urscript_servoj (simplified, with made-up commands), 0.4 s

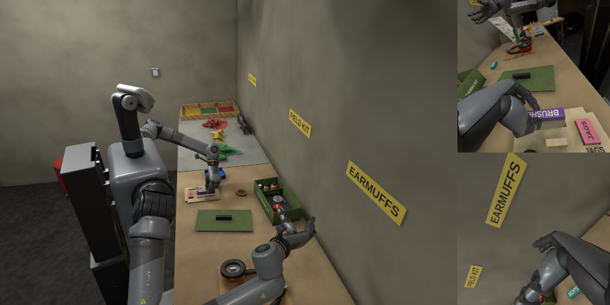R joints -28 48 21 117 -70 30 -129, 496 -319 1107, 51 86 4, 81 -46 -36, 96, tips 17 -13 122, 29 106 123, 6 107 125, -18 107 121. L joints 30 79 -57 96 -61 69 106, 384 253 863, -32 6 -95, -3 100 7, 4, tips 15 -32 123, 25 -59 124, 6 -45 64, -13 -42 57. Torso joints 677. Base. Camera 28 -810 1709, 36 80 -48, 91 -42 -1
right: servoj([-0.4805, 0.8430, 0.3633, 2.0373, -1.2248, 0.5239, -2.2461])
right: rq_move(0)
right: set_thumb([0.017, -0.013, 0.122])
right: set_index([0.029, 0.106, 0.123])
right: set_middle([0.006, 0.107, 0.125])
right: set_ring([-0.018, 0.107, 0.121])
left: servoj([0.5314, 1.3816, -0.9963, 1.6716, -1.0654, 1.1971, 1.8420])
left: rq_move(245)
left: set_thumb([0.015, -0.032, 0.123])
left: set_index([0.025, -0.059, 0.124])
left: set_middle([0.006, -0.045, 0.064])
left: set_ring([-0.013, -0.042, 0.057])
set_torso([0.677])
set_base([0.000, 0.000, 0.0000])

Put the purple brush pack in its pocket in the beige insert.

right: servoj([-0.4815, 0.8427, 0.3638, 2.0382, -1.2249, 0.5235, -2.2460])
right: set_index([0.029, 0.106, 0.124])
left: servoj([0.5189, 1.3550, -1.0112, 1.6207, -1.0722, 1.1920, 1.8119])
left: rq_move(255)
left: set_thumb([0.021, -0.049, 0.118])
left: set_index([0.024, -0.043, 0.117])
left: set_ring([-0.013, -0.043, 0.057])
set_base([0.000, 0.000, -0.0001])
